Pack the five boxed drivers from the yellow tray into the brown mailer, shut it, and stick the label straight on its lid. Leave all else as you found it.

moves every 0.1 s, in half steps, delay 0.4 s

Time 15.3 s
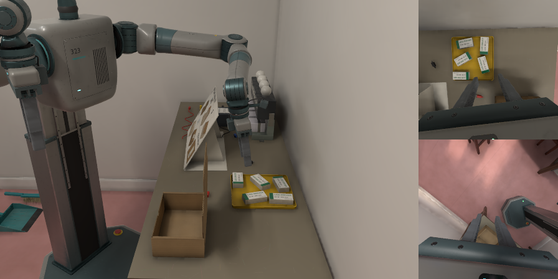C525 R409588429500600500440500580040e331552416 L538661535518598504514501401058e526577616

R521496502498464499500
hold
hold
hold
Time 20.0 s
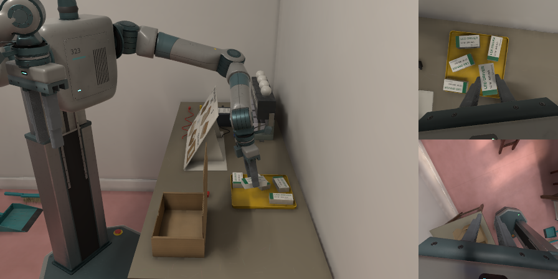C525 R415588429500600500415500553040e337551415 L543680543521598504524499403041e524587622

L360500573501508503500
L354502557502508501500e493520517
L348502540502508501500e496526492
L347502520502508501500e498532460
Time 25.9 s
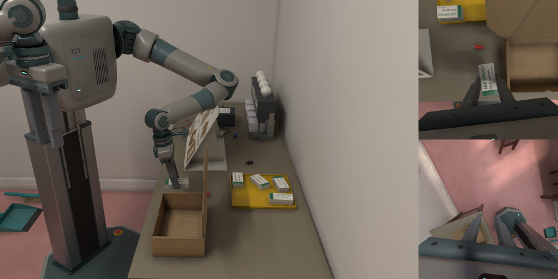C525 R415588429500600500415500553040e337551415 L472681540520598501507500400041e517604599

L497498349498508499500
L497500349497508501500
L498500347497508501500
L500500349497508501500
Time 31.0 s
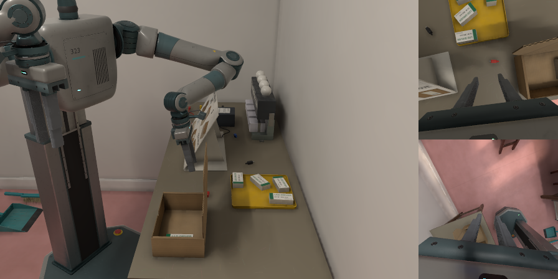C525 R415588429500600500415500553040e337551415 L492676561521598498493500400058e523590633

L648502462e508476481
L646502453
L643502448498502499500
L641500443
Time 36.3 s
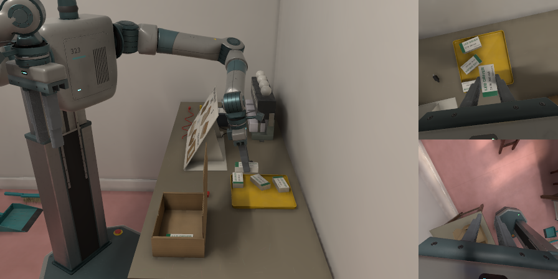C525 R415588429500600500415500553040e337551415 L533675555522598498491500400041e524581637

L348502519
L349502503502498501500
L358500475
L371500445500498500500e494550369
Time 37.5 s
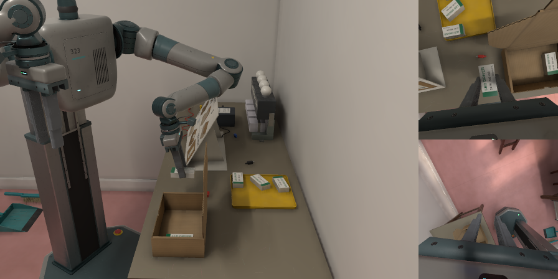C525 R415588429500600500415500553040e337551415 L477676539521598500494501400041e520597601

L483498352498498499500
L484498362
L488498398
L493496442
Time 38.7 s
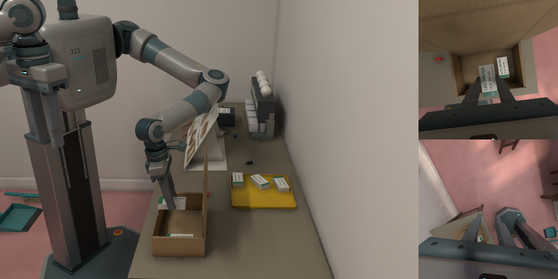C525 R415588429500600500415500553040e337551415 L472676497521598499496500400041e506597567

L512530503
L525562502
L532588502
L533596501
L525594502
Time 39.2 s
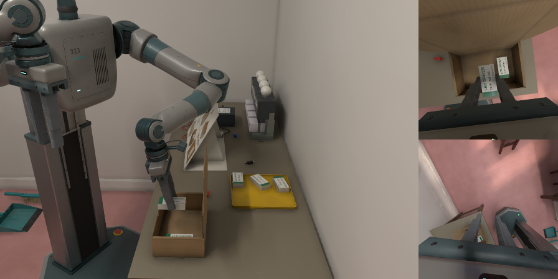C525 R415588429500600500415500553040e337551415 L473677497521598499496500400041e506597567

L515588503
L505566503
L501544503
hold
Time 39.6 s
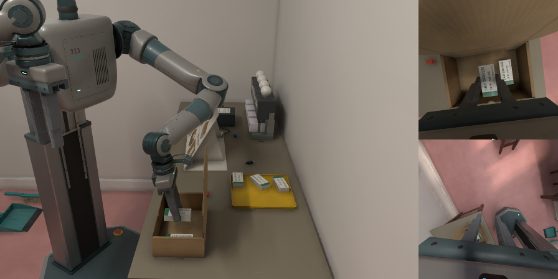C525 R415588429500600500415500553040e337551415 L478692496520598499497500400041e504604569

L499508502500500500511
hold
hold
hold
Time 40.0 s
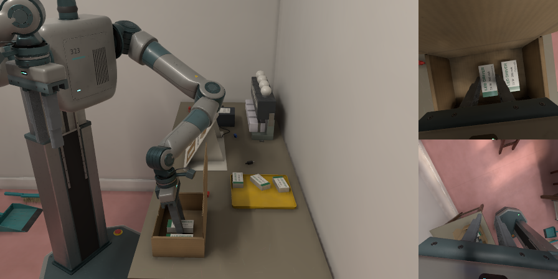C525 R415588429500600500415500553040e337551415 L478701497521598499497500400041e502609569

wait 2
L496452502
L491406503
L481368507
L473362518500498500506
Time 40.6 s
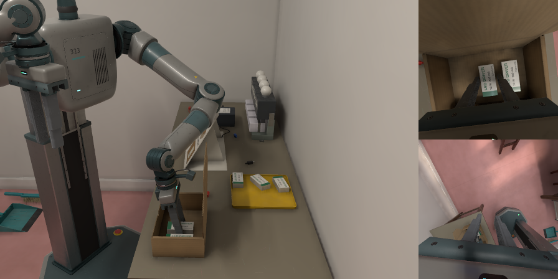C525 R415588429500600500415500553040e337551415 L478701497520598499497500400052e502609569

L476384547500486500500
L485416577500474500500
L496454610502460501500
L505480633502452501500
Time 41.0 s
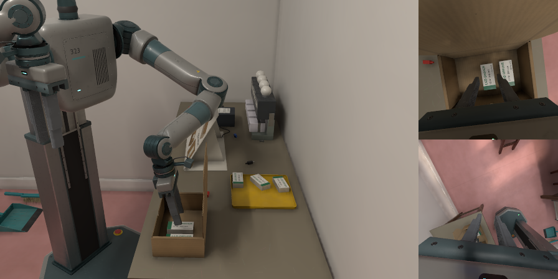C525 R415588429500600500415500553040e337551415 L476685497521598499497499400058e506601569

L509496645503448499500
L510504651503448499500
L510506651503448499500e528532613
L510506651502448501500
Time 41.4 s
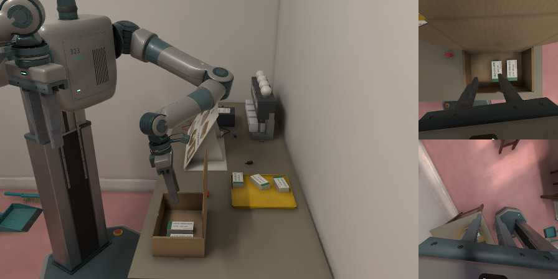C525 R415588429500600500415500553040e337551415 L475674511520598502514499401058e511597577

L512506648502446501500
L519504640502446501500
L532506629503446499500
L546504615503448499500
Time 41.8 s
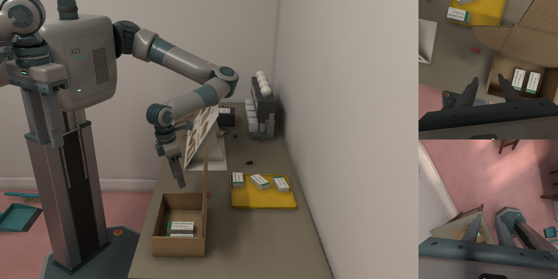C525 R415588429500600500415500553040e337551415 L476675534519598508541499409058e516602595

L562506599500448500500
L577504583500448500500
L594504568500448500500
L609504553500448500500
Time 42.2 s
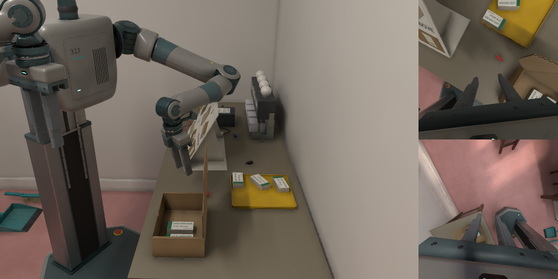C525 R415588429500600500415500553040e337551415 L482676557515598514568500427058e519604615

L623504539500448500500
L633504528500448500500
L638504524501448498500
L639504523501448498500
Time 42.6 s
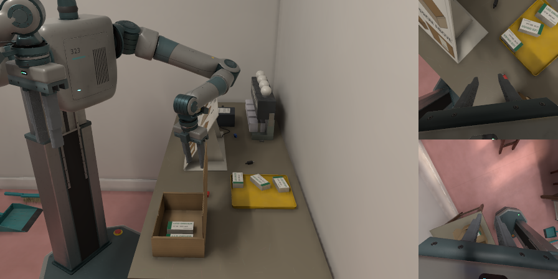C525 R415588429500600500415500553040e337551415 L497677567510598518586500449058e520601632

L640504521499448497500
L633504521498450499500
L597502517498464499500
L555500511
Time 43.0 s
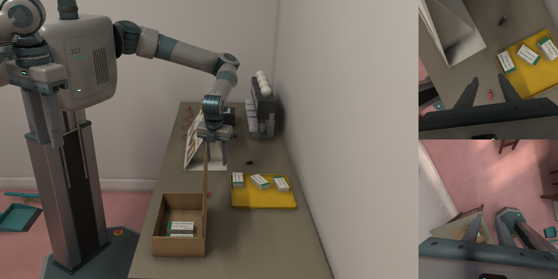C525 R415588429500600500415500553040e337551415 L518678570504598521597501476058e520597640

L521498504499492497500
hold
hold
hold
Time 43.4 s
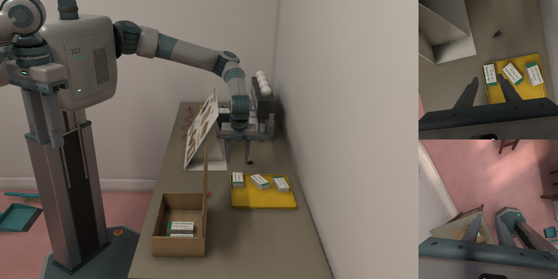C525 R415588429500600500415500553040e337551415 L533679573500598521600501494058e520596642

hold
L497540501
L494582501
L494612501e487548477
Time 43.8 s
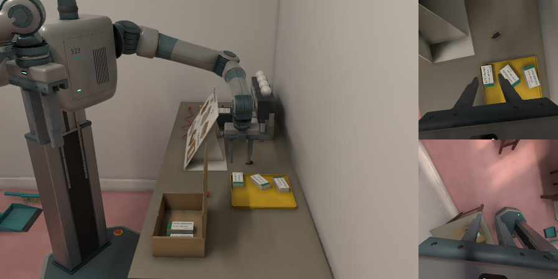C525 R415588429500600500415500553040e337551415 L533679573501598521600500495058e520596642

L496612502
L499582502
L497552501
hold
hold
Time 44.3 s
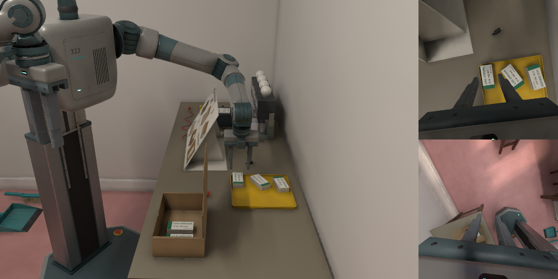C525 R415588429500600500415500553040e337551415 L533691573501598521600500496058e518602639

hold
L501500503500500500460
L501498503500500500460
L499498502500500500460
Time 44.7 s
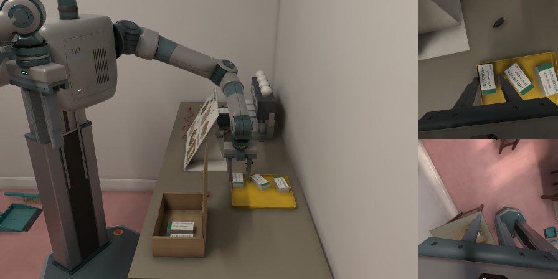C525 R415588429500600500415500553040e337551415 L533699573501598521600500495058e517605638

L499498502500498500490
L499498502500500500490
L499498502500500500490
hold
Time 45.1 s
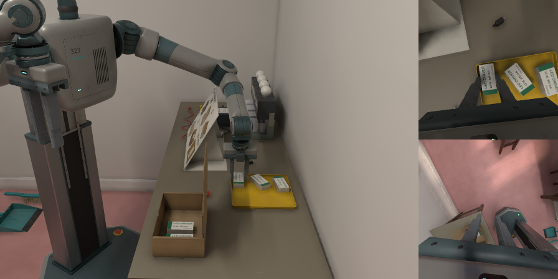C525 R415588429500600500415500553040e337551415 L533700573501598521600500495041e517605638

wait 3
L499452502
L497408501
L488372499
L471370500500504500500
L447396496500518500500
L430430494502532501500
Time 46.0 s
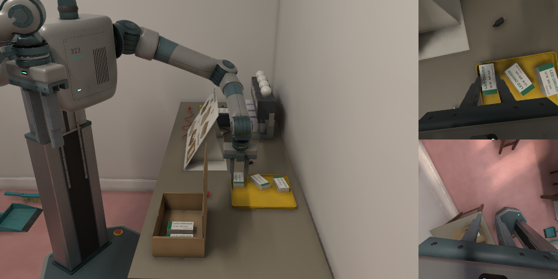C525 R415588429500600500415500553040e337551415 L533694572501598521600500495041e518603639

L407464491502544501500
L394484489502548501500
L384496487501550503500
L380500485501552503500
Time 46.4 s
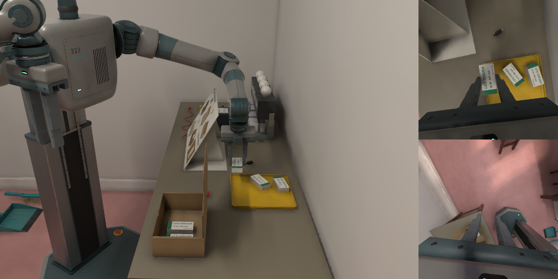C525 R415588429500600500415500553040e337551415 L528678572503598520600499491041e520595642

L380500485501552503500
L385500481500552500500
L390500474500550500500e502520436
L400500467500550500500
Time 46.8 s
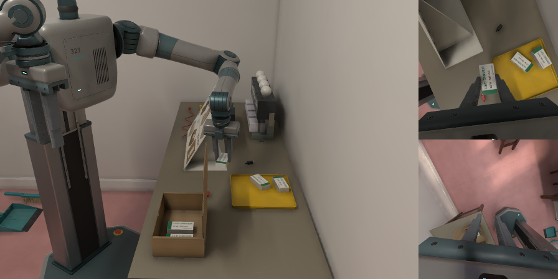C525 R415588429500600500415500553040e337551415 L512675570508598519594499465041e520597639

L409500456501550503500
L418500446501552503500
L430500432499552502500
L442500421500552500500
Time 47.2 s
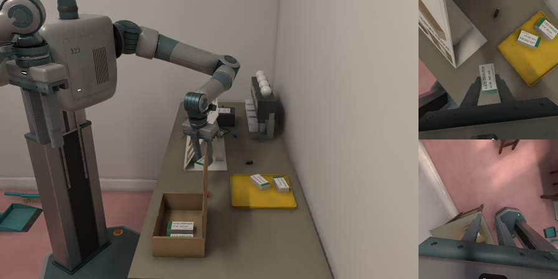C525 R415588429500600500415500553040e337551415 L494675566513598517580499440041e520600630

L455498410500550500500
L464500399500550500500
L472500390499550502500
L480500383497552501500
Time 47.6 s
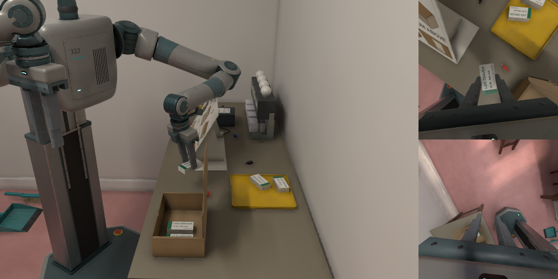C525 R415588429500600500415500553040e337551415 L481676557517598513560500420041e519603615

L485498379497552501500
L485498379497552501500
L486498377498550499500
L484498384498548499500
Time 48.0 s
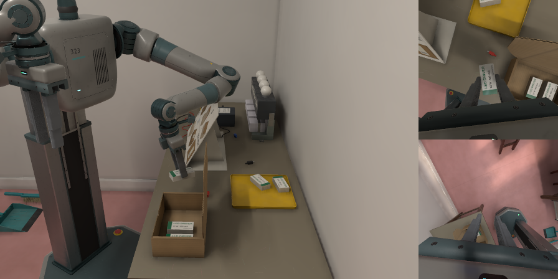C525 R415588429500600500415500553040e337551415 L476676541519598508536501407041e517602598

L489498416498536499500
L493498452
hold
hold
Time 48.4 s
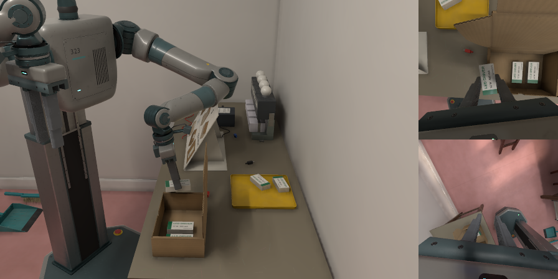C525 R415588429500600500415500553040e337551415 L474676521520598502509501400041e513599582

hold
hold
hold
L516542501
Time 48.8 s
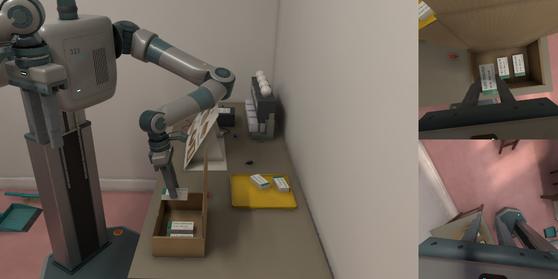C525 R415588429500600500415500553040e337551415 L473676513521598499496500400041e512598578

L532584502
L538618504
L531622504
L518594502
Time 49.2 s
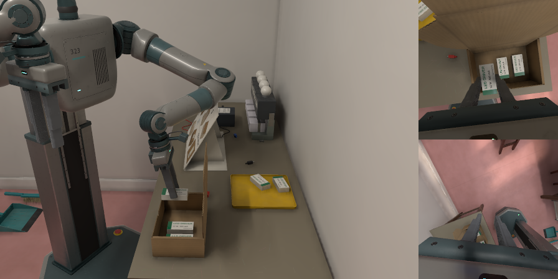C525 R415588429500600500415500553040e337551415 L473676512521598499496500400041e512599578

L508560503
hold
L501510503500502500511
hold
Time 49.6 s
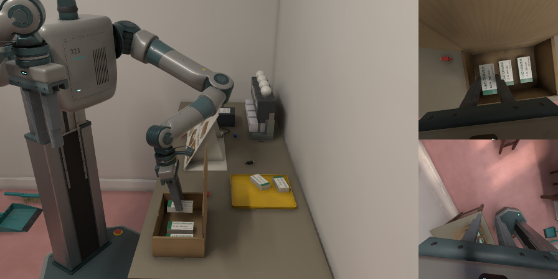C525 R415588429500600500415500553040e337551415 L478694512520598500497500400041e509607581

hold
hold
hold
hold
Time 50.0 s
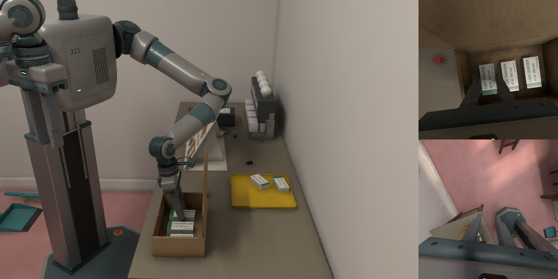C525 R415588429500600500415500553040e337551415 L479699512521598499496500400052e509609582

L493450503
L487404506500500500506
L479368513498498499500
L476366529500494500500
L483394551500480500500
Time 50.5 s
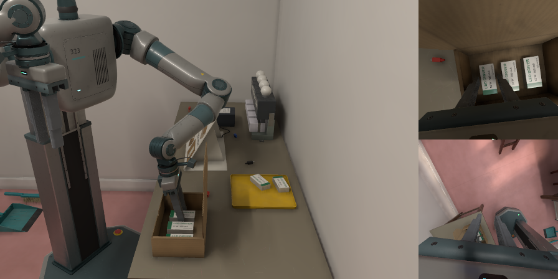C525 R415588429500600500415500553040e337551415 L478698513521598499496500400052e509609582

L492430574502466501500
L501466597502454501500
L506488610502448501500
L508498618500446500500
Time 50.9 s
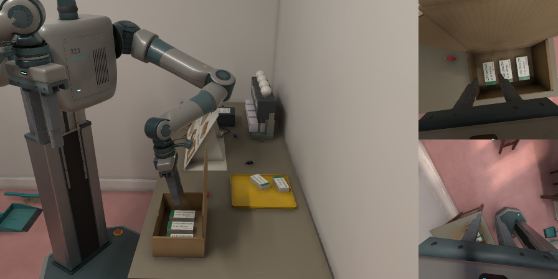C525 R415588429500600500415500553040e337551415 L475678515521598499499499400058e513599582

L510502622501446498500
L512504619501446498500
L517504615503446499500
L525504606502446501500
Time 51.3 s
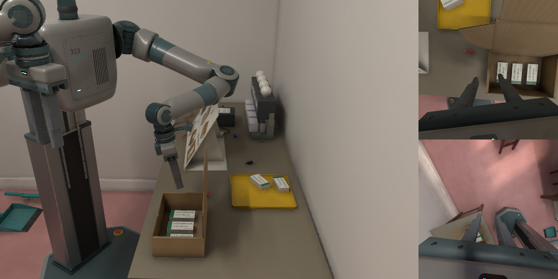C525 R415588429500600500415500553040e337551415 L476674531520598505525499403058e517600593

L533504599502446501500
L543502587500446500500
L554502574500446500500
L565502560500446500500
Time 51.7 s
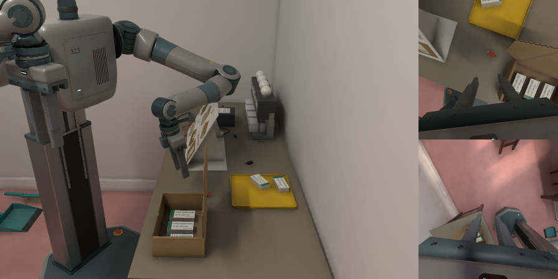C525 R415588429500600500415500553040e337551415 L478675549518598510552500415058e519603608

L575504550500446500500
L585504538500446500500
L597504528501446498500
L605502519501446498500
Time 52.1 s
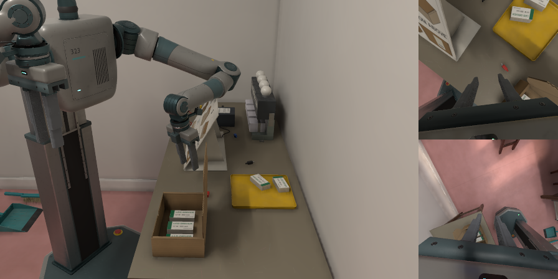C525 R415588429500600500415500553040e337551415 L486676561514598515575500434058e520603624

L609502513500446500500
L611502509500446500500
L613502508498448499500
L614504506499448497500
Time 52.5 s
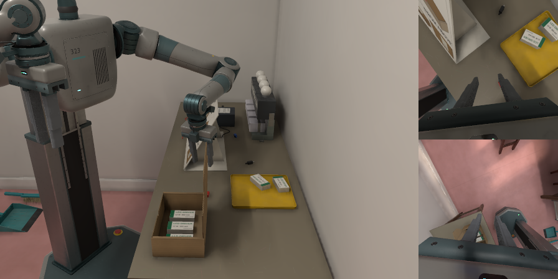C525 R415588429500600500415500553040e337551415 L501677566508598519591500459058e520600634

L614502506499446497500
L614502506499446497500
L614502506498446499500
L614502506498446499500
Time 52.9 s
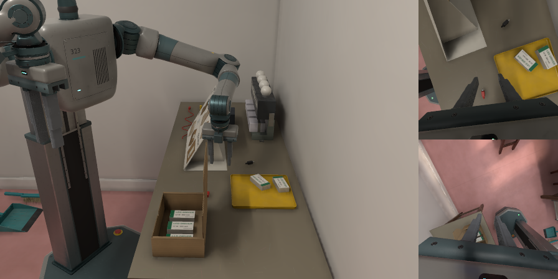C525 R415588429500600500415500553040e337551415 L518677567502598521599501487058e520598637

L614502506498448499500
L614502506499448497500
L607502506501450498500
L576502505501462498500
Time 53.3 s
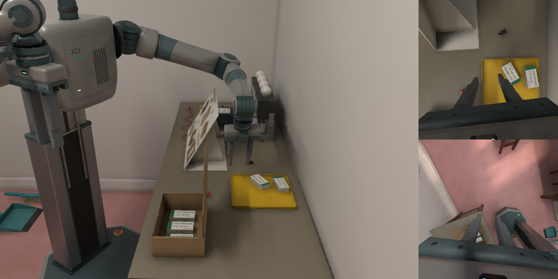C525 R415588429500600500415500553040e337551415 L536678568496598521599501517058e521597636

L543500504
L516500501499492497500
hold
hold
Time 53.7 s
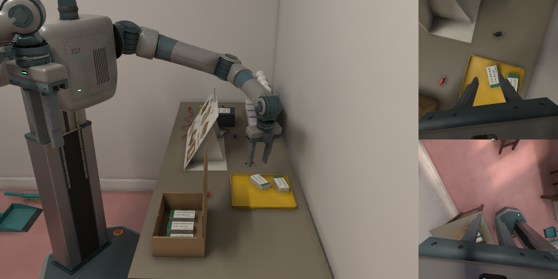C525 R415588429500600500415500553040e337551415 L553678569490598519590501543058e521597630

hold
hold
L499544502500502500500
L497588501
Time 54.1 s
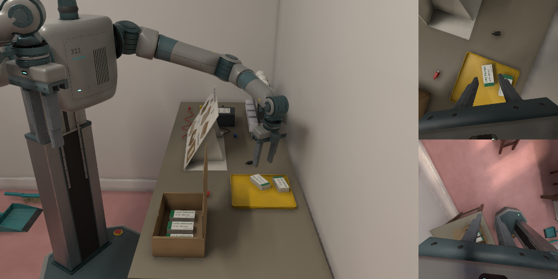C525 R415588429500600500415500553040e337551415 L556679569490598518589500546058e521597630

L497622501500502500500
L498622499
L499592502
L499556502
hold
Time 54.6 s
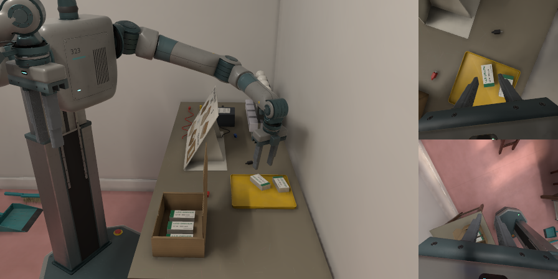C525 R415588429500600500415500553040e337551415 L555686569490598519589500546058e520602627

L499508502
hold
L499500502500500500460
L499500502500500500460
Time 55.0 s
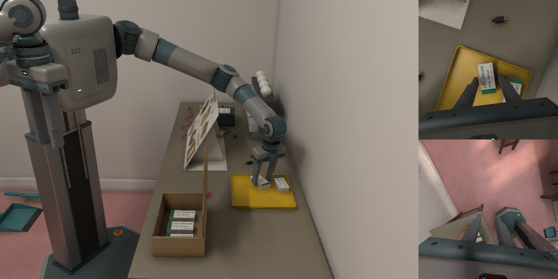C525 R415588429500600500415500553040e337551415 L556701568490598519589500545058e518607623

L499498502500500500460
L499498502500500500490
L499498502500500500490
L499498502500500500490
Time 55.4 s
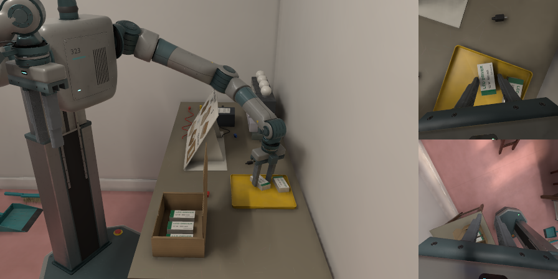C525 R415588429500600500415500553040e337551415 L556701568490598519589500545041e518607623

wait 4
L499452502
L496404502
L487364501
L472358503500504500500
L448386502500518500500
L427420502502534501500
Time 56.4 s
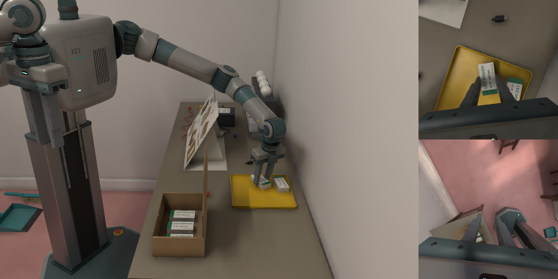C525 R415588429500600500415500553040e337551415 L556693568491598519589500545041e519605625

L403458501501546503500
L385480500501552503500e499492526
L373494499501552503500
L369498499501554503500
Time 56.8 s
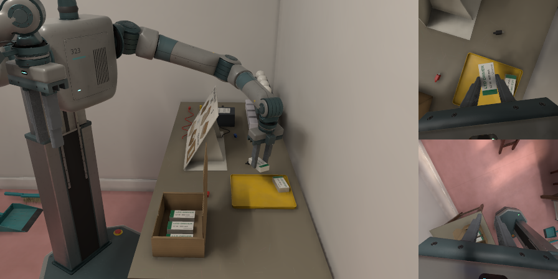C525 R415588429500600500415500553040e337551415 L549677568493598519592499538041e521596633

L369500499501554503500
L369502499501554503500
L369502499501554503500
L368502496502554501500
